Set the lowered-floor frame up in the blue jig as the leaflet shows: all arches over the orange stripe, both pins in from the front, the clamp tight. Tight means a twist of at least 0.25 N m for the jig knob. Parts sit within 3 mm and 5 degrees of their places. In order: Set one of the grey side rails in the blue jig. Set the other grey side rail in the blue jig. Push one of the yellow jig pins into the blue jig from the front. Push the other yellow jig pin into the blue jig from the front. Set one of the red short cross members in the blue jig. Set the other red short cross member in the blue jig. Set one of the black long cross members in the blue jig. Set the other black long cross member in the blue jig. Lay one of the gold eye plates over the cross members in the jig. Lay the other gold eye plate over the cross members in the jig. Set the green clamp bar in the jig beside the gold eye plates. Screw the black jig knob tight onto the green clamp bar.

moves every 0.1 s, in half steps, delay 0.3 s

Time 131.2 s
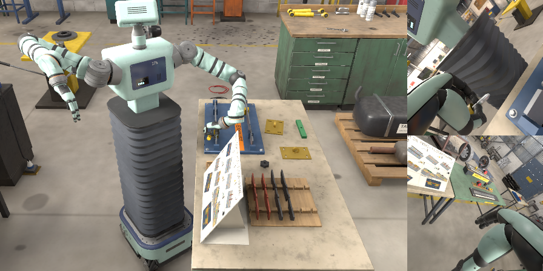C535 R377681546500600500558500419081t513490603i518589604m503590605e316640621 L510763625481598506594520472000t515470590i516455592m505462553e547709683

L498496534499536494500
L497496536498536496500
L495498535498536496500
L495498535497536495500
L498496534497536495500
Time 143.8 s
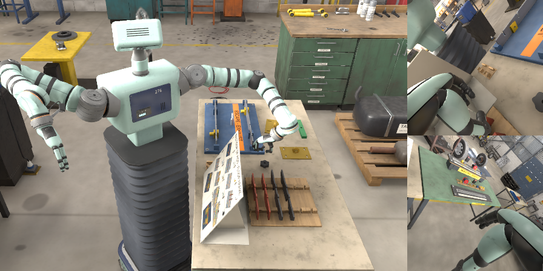C535 R388681474500600500558500418081t513490603i518589604m503590605e327640549 L571754580500600500598500481017t514481591i514440592m505463562e564688634

Lt500501503i500497504m500500503
Lt500508510i500489511m499497517
Lt500519513i501478513m498484534
Lt501526509i503477507m498458537
Lt499521503i504486502m499451525
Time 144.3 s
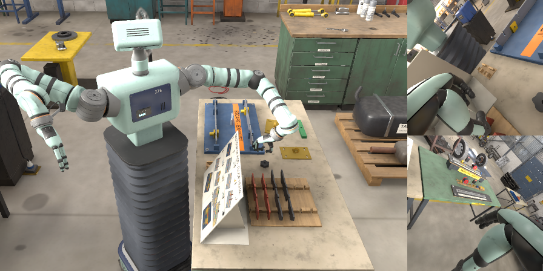C535 R388681475500600500558500418081t513490603i518589604m503590605e327640549 L571754580500600500598500481017t514481591i514440592m505463562e564688634

Li503493499m500467508
Li502496500m500482501
Lm500493500
hold
L500498497t500494501i500502501m500502500
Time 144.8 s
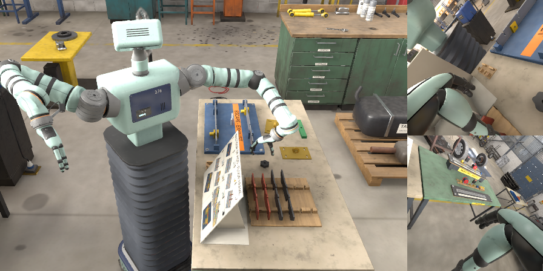C535 R388681474500600500558500418081t513490603i518589604m503590605e327640549 L571754580500600500598500481081t514509604i517413605m503417606e564688634

L501498480500498500500t500488501i500506501m500509500
L500500459500496500500t499485501i500511501m500511500
L499504440500492500500t499488500i500511500m500511500
L502504424500490500500t500489500i500510500m500511500
L502504412498490499500t500487500i500510500m500512500
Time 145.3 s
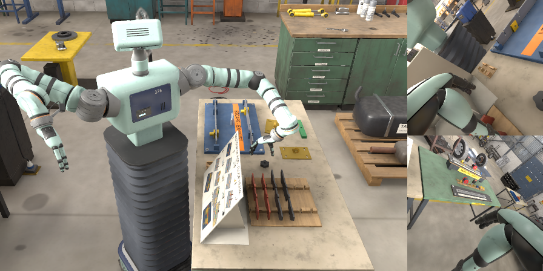C535 R388681474500600500558500418081t513490603i518589604m503590605e327640549 L571754578500600500598500482078t513504604i518414605m503414606e564688632

L501506403498488499500t500492500i500510500m500512500
L502506402498488499500t500494500i500510500m500512500
L503508404498488499500t500497500i500505500m500506500
L501524426498490499500t500497500i500505500m500504500
L499542453500494497500t500500499i500503499
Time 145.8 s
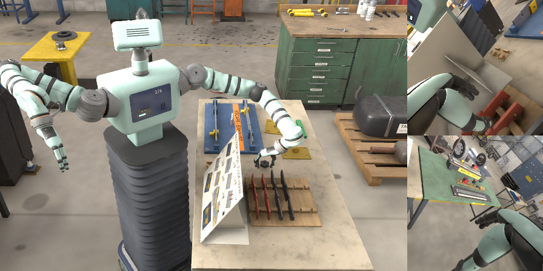C535 R388681474500600500558500418081t513490603i518589604m503590605e327640549 L571757557499600501600501491041t513486605i518432606m503433606e564695614

L499544476498496496500t500495499i500506499m500503499
L499538494t500499500i500502500m500501500
L500524503498500499500t500494499i500504499m500502499
Lt500500501i500498500m500499500
Li500498500
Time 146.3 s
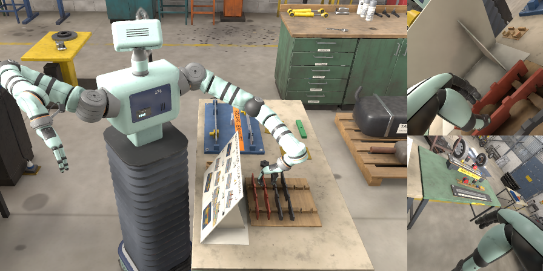C535 R388681474500600500558500418081t513490603i518589604m503590605e327640549 L572765539499600501600501499029t513482604i518441605m503440605e559701594

hold
L499498502t500501500
L499510502
L499524502
L499532502
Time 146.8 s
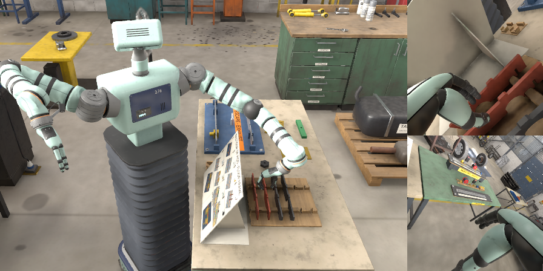C535 R388681474500600500558500418081t513490603i518589604m503590605e327640549 L572769539500600500600500499028t513481605i518441605m503440605e558703593

L499538502
L499534502
L499524502
L500510503
hold
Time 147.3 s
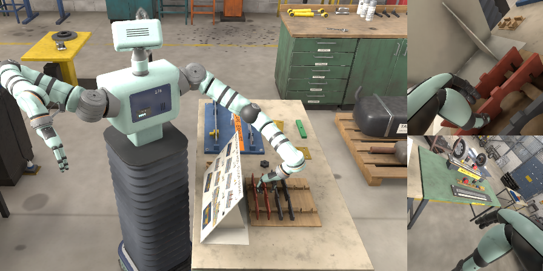C535 R388681474500600500558500418081t513490603i518589604m503590605e327640549 L572776539500600500600500499028t513481605i518440605m503440605e554707588

hold
L499498502
Lt500495500i500505500m500505500
Lt501484499i501510500m500510501
Li500510500m500510501
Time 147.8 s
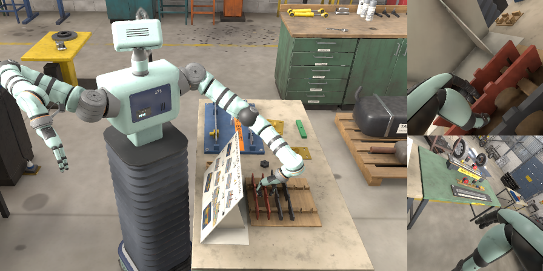C535 R388681474500600500558500418081t513490603i518589604m503590605e327640549 L572780539500600500600500499028t513481605i518440605m503440605e552708586

Li500512499m500510500
Li499510498m500506499
Lt499495499i499509497m500504499
Lt499492498i499513494m500505498
Lt500488497i499516492m501506497
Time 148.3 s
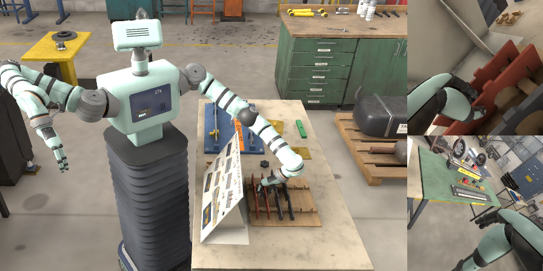C535 R388681474500600500558500418081t513490603i518589604m503590605e327640549 L572780539500600500600500499004t513468604i518451605m503451606e552708586

Lt500485496i498517491m501506497
Lt501482494i499517491
Lt502478491m500503498
hold
hold
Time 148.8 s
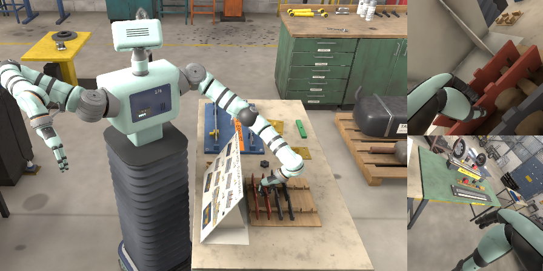C535 R388681474500600500558500418081t513490603i518589604m503590605e327640549 L572780539500600500600500499001t512470605i517456604m504455605e552708586

L499486502
L499472502
L499458502
L497444503
L497434503
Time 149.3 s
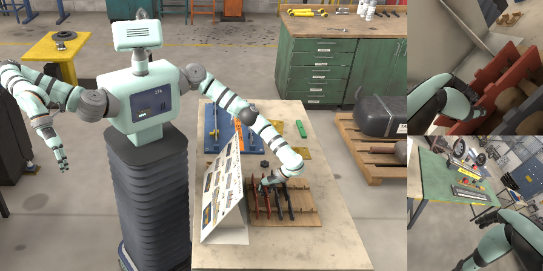C535 R388681474500600500558500418081t513490603i518589604m503590605e327640549 L572779539500600500600500499001t512469605i517456604m504455605e553708587

L499428504e524464524
L501422514500504500500e526456531
L505420529499510502500t503494498i501503499m500500501e525458539
L508438560500520503500t505491496i502504498m499501501e523468552
L514458588502528501500t506487494i501506497e520472565
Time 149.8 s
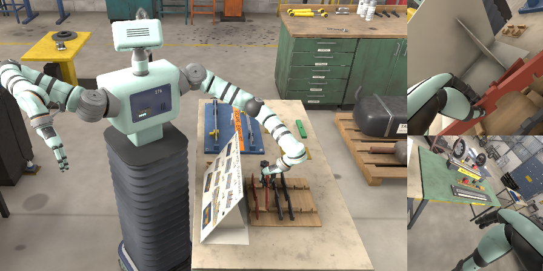C535 R388681474500600500558500418081t513490603i518589604m503590605e327640549 L572765539501600500600499499001t511469605i517457604m504454605e559702595

L515476602502532501500t506484493i500509496m499503500e515476571
L516492608500536503500t502492497i499505498m500502499e509476572
L516500608500536503500t499499500i498503499m501500499
L513500585502528501500t499501501i497502499
L507500542502514501500t499501501i498502499
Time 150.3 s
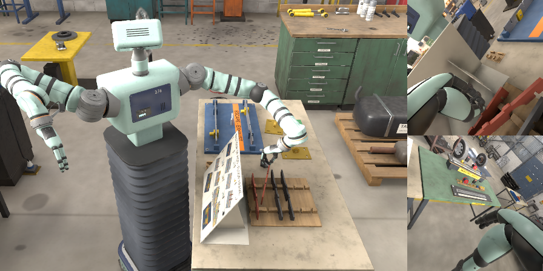C535 R388681474500600500558500418081t513490603i518589604m503590605e327640549 L575751560501600499597499475000t515463602i520457604m503455606e565692612

hold
L500498500
L498498499500500500500i500501500
hold
Lt500504500i500494502m500496500
